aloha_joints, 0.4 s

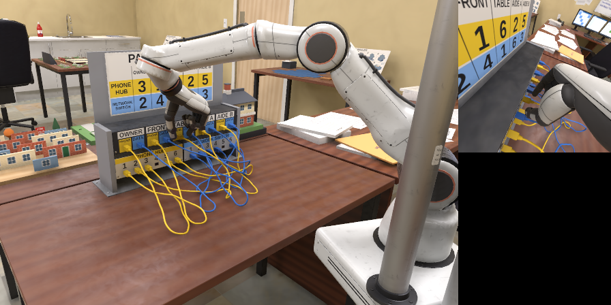R joints -54 38 65 -72 102 101, 593 454 162, 29 12 -95, 40 -91 0, 21, tips 21 37 176, 22 97 178, 9 62 103, -14 58 89, -30 55 82. Torso joints 370. Base. Camera -486 610 508, 90 -26 -36, -27 -96 2
[-0.944, 0.672, 1.134, -1.263, 1.787, 1.769, 0.16, 0.021, 0.037, 0.176, 0.022, 0.097, 0.178, 0.009, 0.062, 0.103, -0.014, 0.058, 0.089, -0.030, 0.055, 0.082, 0.370, 0.000, 0.000, 0.000]

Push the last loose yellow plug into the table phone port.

[-0.995, 0.497, 1.310, -1.273, 1.828, 1.787, 0.17, 0.022, 0.035, 0.177, 0.022, 0.098, 0.178, 0.008, 0.062, 0.105, -0.014, 0.057, 0.093, -0.030, 0.055, 0.084, 0.369, 0.000, 0.000, 0.000]
